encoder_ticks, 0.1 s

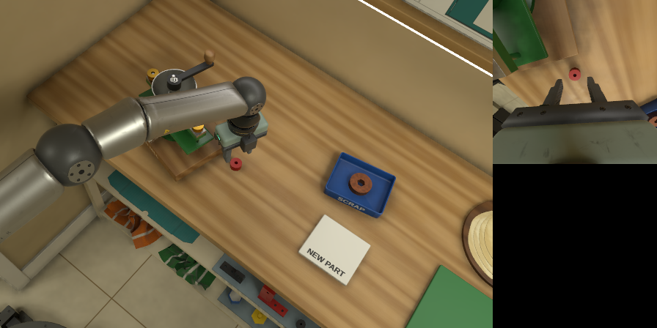R joints 10 69 -16 41 16 71 -86, 736 -184 65, 0 0 -100, 91 -42 0, 47. Torso joints 577. Base. Camera 225 -476 1052, 44 23 -87, 60 -79 10
2157,2836,1866,2512,2230,2860,1073,47,577,0,0,2048

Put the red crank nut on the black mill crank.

2157,2844,1868,2511,2230,2853,1074,47,577,0,0,2048
